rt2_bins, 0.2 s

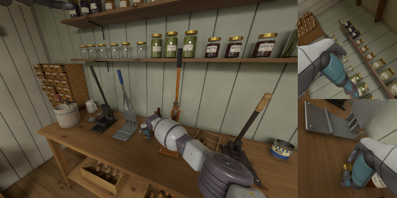R 787 438 2, 12 -7 -99, 50 86 0, 15, tips 24 32 134, 26 81 135, 8 54 85. L 400 426 784, 97 -20 12, -19 -98 -10, 119, tips 21 13 152, 30 -130 154, 6 -130 154. Camera 198 49 614, 79 49 -36, 53 -85 0

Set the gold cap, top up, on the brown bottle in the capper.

0 128 128 133 128 128 128 227 128 128 128 128 128 128 128 128 128 134 132 125 131 130 124 11 128 124 129 128 132 129 128 132 128
